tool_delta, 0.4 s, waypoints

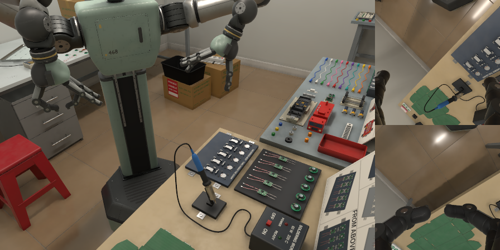R -367 399 665, 0 100 -1, 92 0 38, 16, tips 0 -18 129, 23 99 133, 0 16 131, -23 99 133. L 56 407 857, -47 87 -13, 88 47 -6, 126, tips 0 76 145, 23 -101 131, 0 -74 147, -23 -101 131. Base. Camera 711, -2 57 82, 100 4 0

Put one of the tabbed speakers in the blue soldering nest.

R500500500t500500500i500504496m500500500r500504496 L500510502478507482500t500500500i500498498r500498498
